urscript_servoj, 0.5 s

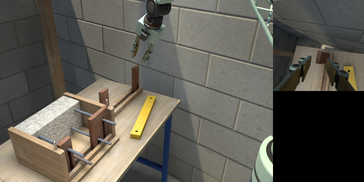R joints 19 38 107 0 6 61, 889 -287 258, 46 -15 -88, -88 -21 -42, 50. Torso joints 162. Camera 44 744 814, 56 -66 -50, -77 -64 -1
servoj([0.3234, 0.6645, 1.8650, 0.0082, 0.1107, 1.0671])
rq_move(182)
set_torso([0.162])

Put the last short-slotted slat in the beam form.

servoj([0.3232, 0.7192, 1.7208, 0.0022, 0.3197, 1.0730])
